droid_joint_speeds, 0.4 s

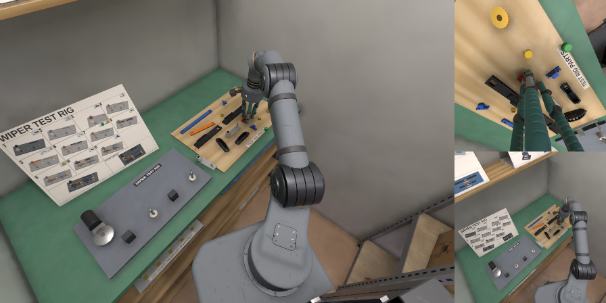R joints 40 -26 60 56 -17 72 24, 677 -212 34, 7 3 -100, -86 -50 -8, 35. Torso joints 746. Camera 11 143 732, 57 -21 -79, -35 -94 0

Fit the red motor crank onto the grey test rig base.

[0.21, -0.49, -0.44, 0.53, 0.02, -0.12, 0.33, 1.00, 0.000]
